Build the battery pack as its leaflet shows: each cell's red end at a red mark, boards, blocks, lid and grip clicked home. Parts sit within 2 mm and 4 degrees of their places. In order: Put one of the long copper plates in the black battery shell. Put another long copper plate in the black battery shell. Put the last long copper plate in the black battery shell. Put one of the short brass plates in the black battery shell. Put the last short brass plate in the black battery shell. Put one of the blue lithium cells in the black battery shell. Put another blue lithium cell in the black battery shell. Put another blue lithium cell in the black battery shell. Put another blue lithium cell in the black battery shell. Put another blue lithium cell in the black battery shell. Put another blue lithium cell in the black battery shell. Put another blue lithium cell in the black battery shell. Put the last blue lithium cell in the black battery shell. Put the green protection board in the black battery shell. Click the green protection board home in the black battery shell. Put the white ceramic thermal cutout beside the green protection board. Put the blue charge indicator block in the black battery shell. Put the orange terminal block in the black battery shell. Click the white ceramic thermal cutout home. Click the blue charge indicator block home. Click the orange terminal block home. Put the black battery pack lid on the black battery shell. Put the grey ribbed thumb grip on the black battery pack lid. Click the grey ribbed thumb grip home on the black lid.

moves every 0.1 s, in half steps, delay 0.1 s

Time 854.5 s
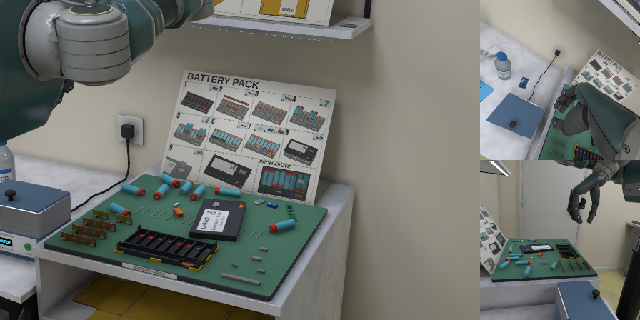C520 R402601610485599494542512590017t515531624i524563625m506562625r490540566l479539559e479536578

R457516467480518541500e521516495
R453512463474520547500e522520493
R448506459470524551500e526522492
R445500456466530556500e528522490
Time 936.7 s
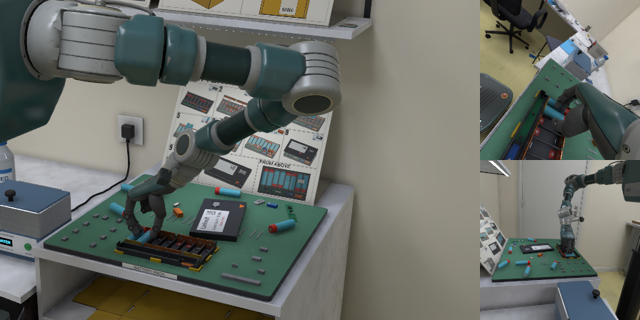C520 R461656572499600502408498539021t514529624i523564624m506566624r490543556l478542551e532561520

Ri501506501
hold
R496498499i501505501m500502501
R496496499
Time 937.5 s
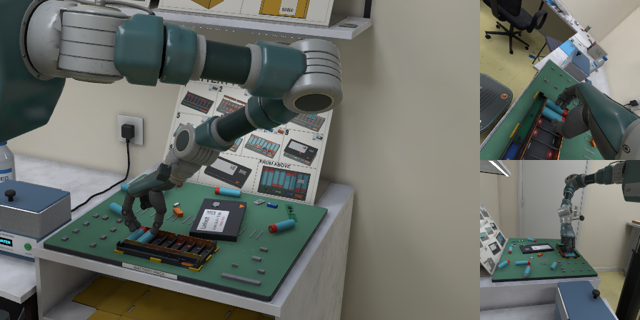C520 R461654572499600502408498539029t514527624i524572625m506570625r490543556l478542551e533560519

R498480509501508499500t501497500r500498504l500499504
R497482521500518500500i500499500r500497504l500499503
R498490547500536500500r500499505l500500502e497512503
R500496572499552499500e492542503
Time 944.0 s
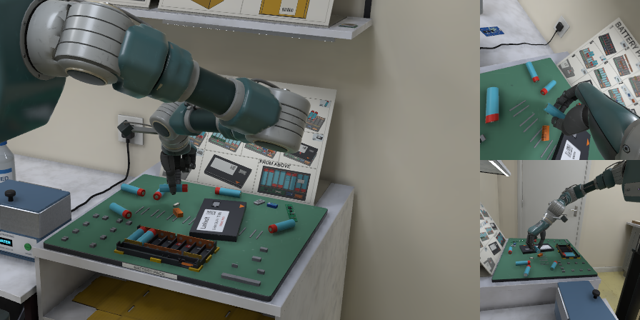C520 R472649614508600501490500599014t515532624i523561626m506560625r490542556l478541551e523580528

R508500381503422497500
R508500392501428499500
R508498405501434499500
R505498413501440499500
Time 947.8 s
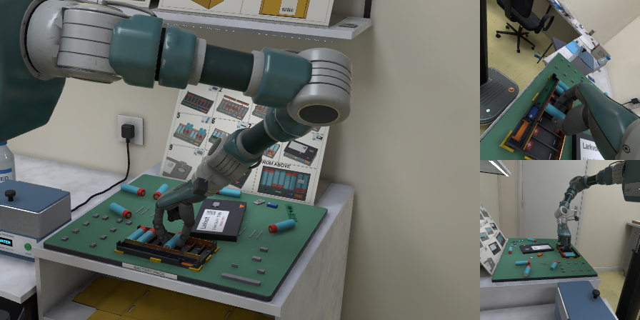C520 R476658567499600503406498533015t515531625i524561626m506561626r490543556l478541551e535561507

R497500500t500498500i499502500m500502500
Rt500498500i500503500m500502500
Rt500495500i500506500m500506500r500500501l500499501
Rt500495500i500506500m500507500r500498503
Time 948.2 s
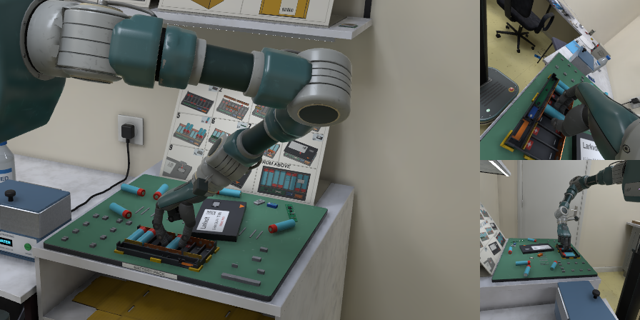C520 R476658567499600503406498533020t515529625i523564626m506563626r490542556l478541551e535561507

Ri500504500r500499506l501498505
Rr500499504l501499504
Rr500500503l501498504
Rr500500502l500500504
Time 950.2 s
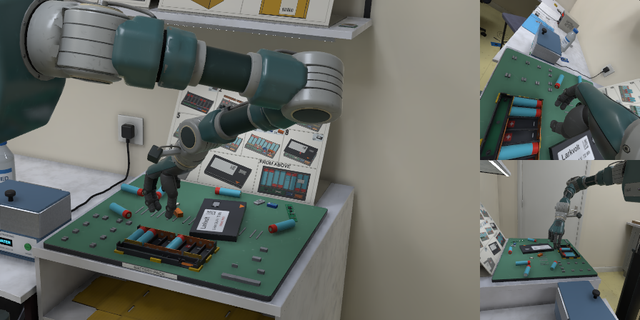C520 R467650587500600502433499575030t515525625i523569626m506570626r490540566l479540559e533563515

R460500590500568500500
R456498603500576500500
R452498607501578499500
R452498605501578499500
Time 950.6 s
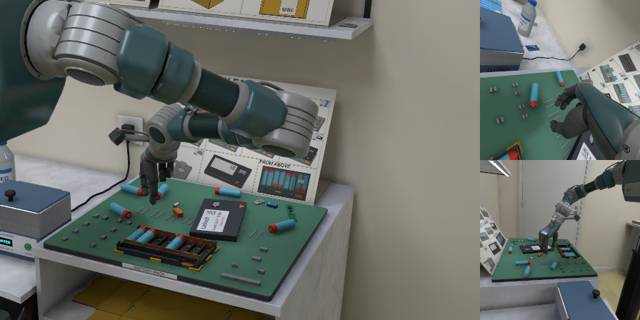C520 R459650607500600501477499597030t515525625i523569626m506570626r490540566l479540559e524582525

R453498600499576499500e405556597
R458500591499570499500e403538593
R463498580499562499500e407526580
R471502560499548499500e418518561
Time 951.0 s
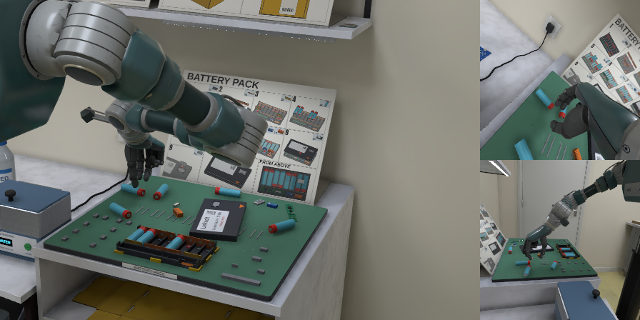C520 R449649629499600501531500595030t515525625i523569626m506570626r490540566l479540559e504594545

R478508542501536499500e437510543
R487514526501524499500e455508527
R492516512
R496516504499504499500
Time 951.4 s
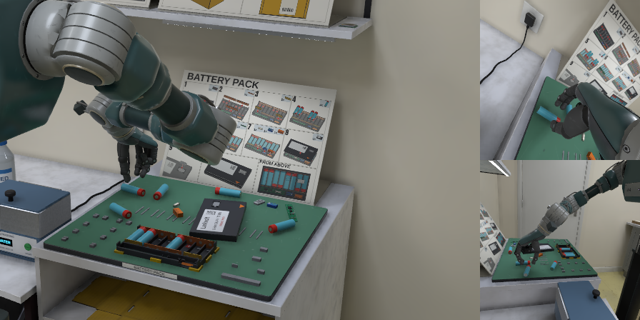C520 R445651638500600501552500585030t515525625i523569626m506570626r490540566l479540559e490597555

R497510500
R497504500
hold
hold
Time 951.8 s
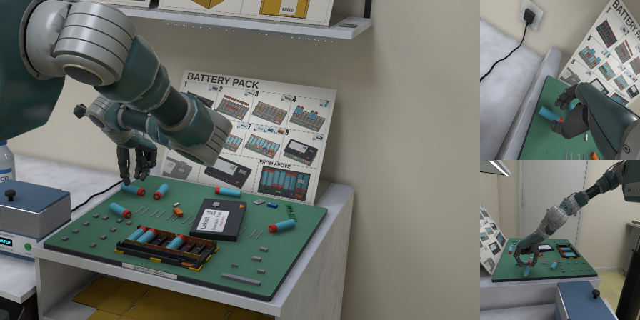C520 R445653639500600500553500585030t515525625i523569626m506570626r490540566l479540559e488598555

R497500497
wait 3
R497510500t500503499i500498499m500498499
R496522499500502500500t501508499i500496499m500496499r500500499l500500499
R494526497t500502500i500499500m500499500r499500500l500499500
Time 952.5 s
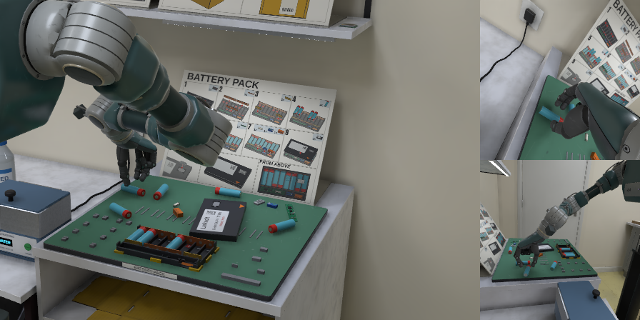C520 R445654638500600500553500585029t515525625i523569625m506570625r490540566l479540559e487598555

R496524499t500505499i500498500m500498499r500500499l500500499
R499518499t500498500i500500501m500499500r500500501l500500501
R499512499i500499500
Rt500497501
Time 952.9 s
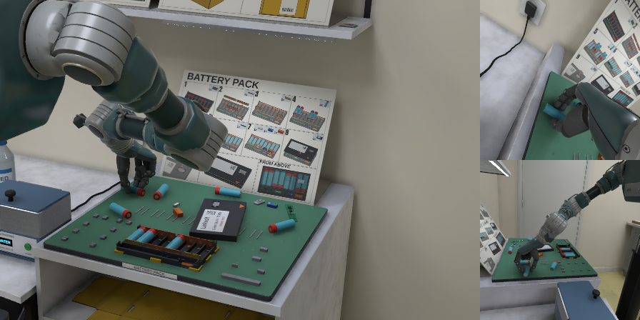C520 R445660638500600500554500584021t515530624i523566625m506567625r490540565l478539559e486600554

hold
hold
Rt500505500i500496500m500496500
Rt500506500
Ri500496500m500496500
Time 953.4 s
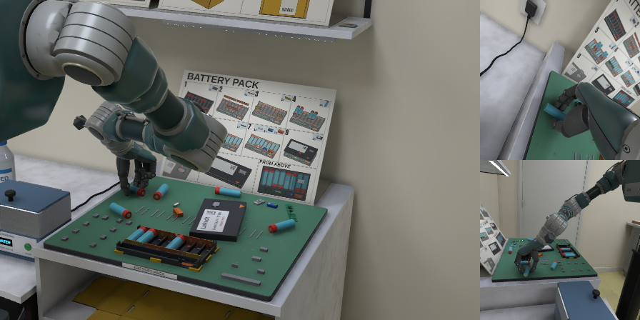C520 R445660638500600500554500584020t515529625i523564625m506564625r490540566l478539560e485600554

Rt500505500i500495500m500496500
Rt500503499i500499500m500499500
Rt500508498i500497499m500498499r500500498l501500498
Rt501514496i499495498m500495498r500500497
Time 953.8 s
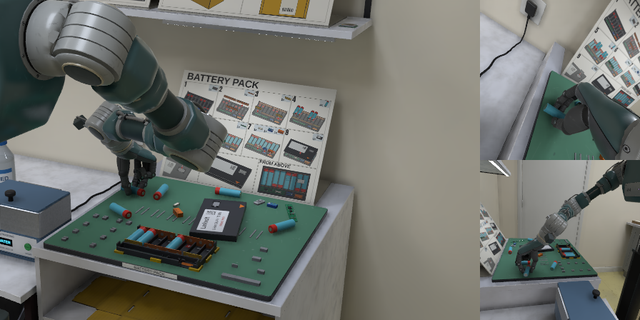C520 R445660638500600500554500584016t515532625i524562626m506562626r490540566l478539560e485600554

Rt501515495i499494498m500494497l501500497
Rt501515495i499492498m499492497r500500497
Rr500500497l501500497
Rr500500497
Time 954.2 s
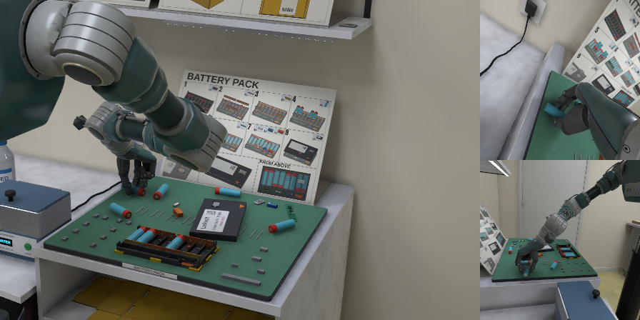C520 R445660638500600500554500584014t515534624i524562626m506562625r490540563l479539557e485600554

Rr500500497l500500498
Rr500500497l500500498
R497492497
R497478497r500501498l500501498
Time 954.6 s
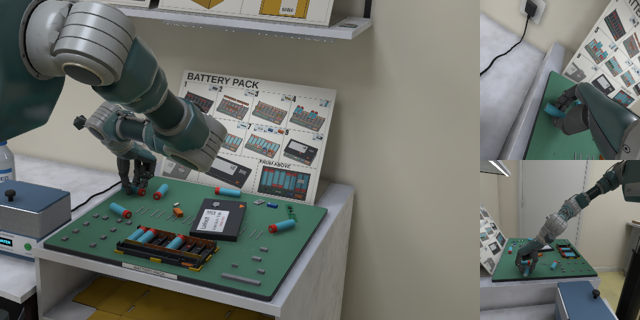C520 R445660638500600500554500584014t515533624i524562626m506562625r490540559l479540554e485600554

R500462494501496499500
R505452486500490500500e532480497
R516456464499476499500t502514495r499501498l500501499e558476480
R531470436498458496500e584476452
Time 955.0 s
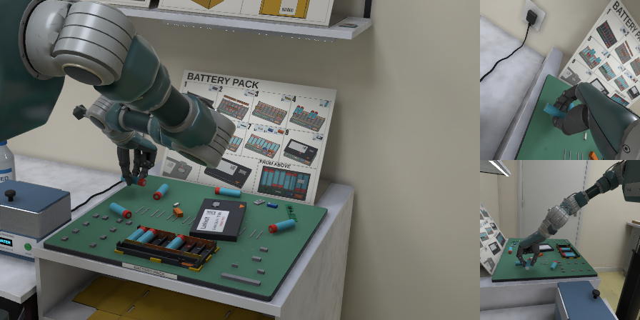C520 R446652636500600500549500587014t515533624i524562626m506562625r490541558l479541552e489598554

R541486413498442496500e604472424
R548496395498428496500m500493497r500502499l500501499e612460405
R552500388500422494500e609446394
R553500384500420494500
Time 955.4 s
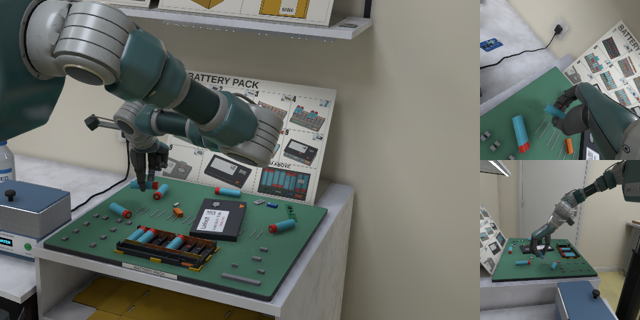C520 R456649616504600501505499600014t515533624i524561626m506562625r490542556l478542551e511592539

R552500385500420494500
R552500385501420496500
R548502393501426496500
R542500409501438499500
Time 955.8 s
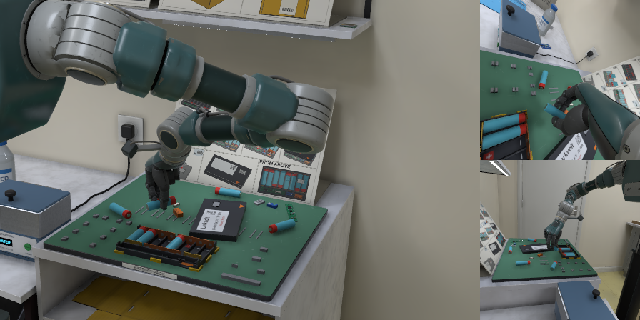C520 R468649592508600505448500585014t515533624i524561626m506562625r490543556l478542551e529576516

R537500420501446499500e525420458
R534500429501450499500
R532500435501454499500
R529502440501458499500
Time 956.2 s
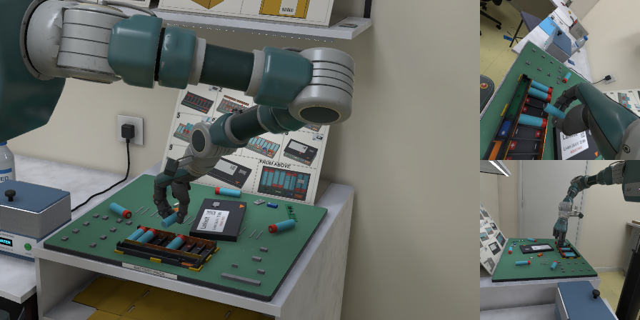C520 R476649575507599510419500558014t515533624i524561626m506562625r490543556l478542551e535560504

R523506451501466499500
R515508462501474499500
R507512477500484500500
R502514489500492500500
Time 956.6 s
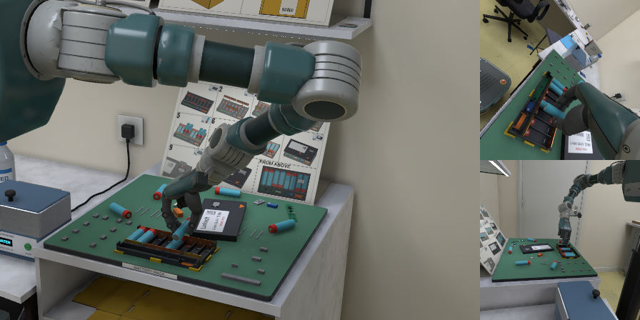C520 R481651565505599513407500538014t515533624i524561626m506562625r490543556l478542551e536556497

R498512496t501514496i498492497
R499506499
R497502500
hold
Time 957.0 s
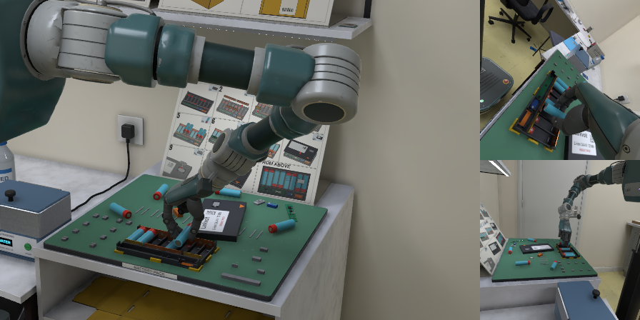C520 R482653565505599513407500536014t515533624i523561625m506562625r490543556l478542551e536557496

hold
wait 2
R499504499500504500500
R500508500499506501500
R499510499499504501500
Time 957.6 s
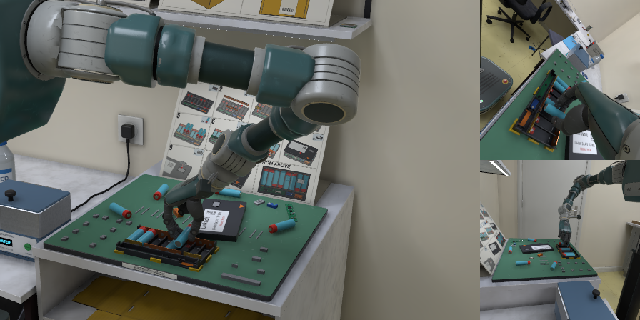C520 R482654565505599513407499538014t515533624i523561625m506561625r490543556l478542551e536557497

R496508499
R494504497
R496502496499500501500
R496500496496500502500
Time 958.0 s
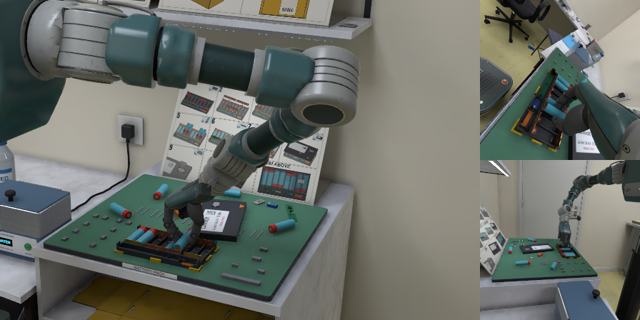C520 R482655564504599512408499539014t515533624i523561625m506562625r490543556l478542551e535558497

R496500499495500503500
R496502499492500503500
R497504500490500502500
R497500500492500503500
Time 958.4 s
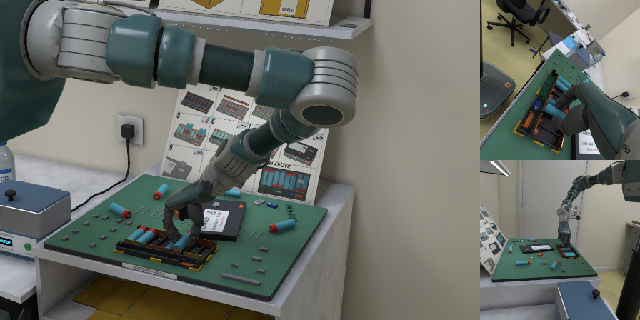C520 R481656564502600507408499539014t515533624i523561625m506562625r490543556l478542551e535559498

R497498500493500502500
hold
hold
hold
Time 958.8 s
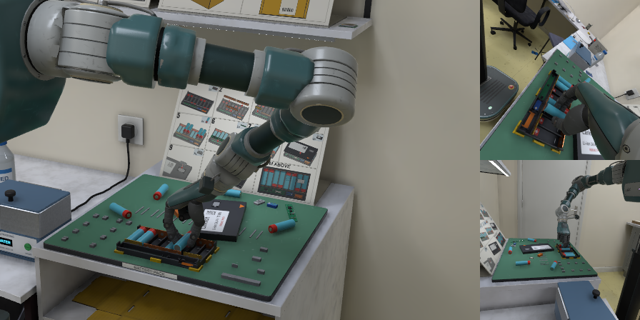C520 R481656564500600503408499539014t515533624i523561625m506561625r490543556l478542551e535559500

Rt501507498i500496499m500496499
Rt501500500i500499500m500499500
Rt500499500i500501500m500501500
Rt500499500i500502500m500502500
Rt500499500i500503500m500503500
Rt500498500i500503500m500503500
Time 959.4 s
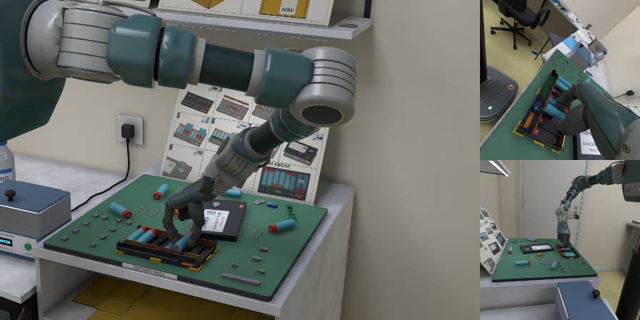C520 R481656564500600503408499539017t515531625i523562625m506563625r490543556l478542551e535559500

Rt500493500i500508500m500505500r500499504l501498502
Rt500494500i500509500l500499503
Ri501510500r500498507l501498506
Ri501509501m500503500l500499504
